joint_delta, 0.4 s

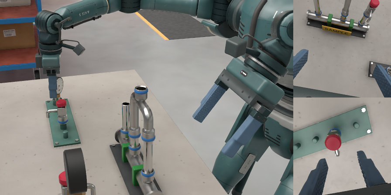R joints 96 43 -103 60 -82 83 38, 589 -361 147, 3 0 -100, 36 93 1, 50. L joints 118 67 -102 107 -91 68 -153, 531 300 316, 57 -15 -80, -26 -97 0, 110. Torso joints 387. Base. Camera 954 764 669, -48 -77 -43, -85 52 1

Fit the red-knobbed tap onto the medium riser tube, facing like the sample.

R482477503420514516445500 B500500500
